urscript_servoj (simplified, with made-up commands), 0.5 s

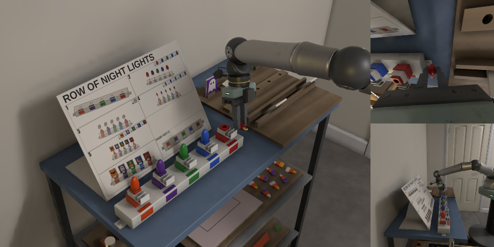R joints -19 68 -58 68 65 90 -13, 653 -31 907, -16 30 -94, -45 -87 -21, 21. Torso joints 537. Base. Camera 493 1015 1703, 24 -76 -61, -95 -30 0
servoj([-0.3293, 1.1891, -1.0131, 1.1857, 1.1268, 1.5647, -0.2251])
rq_move(207)
set_torso([0.537])
set_base([0.000, 0.000, 0.0000])

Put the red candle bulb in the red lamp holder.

servoj([-0.2417, 1.0622, -0.8916, 1.2074, 1.2033, 1.6203, -0.7431])
rq_move(216)
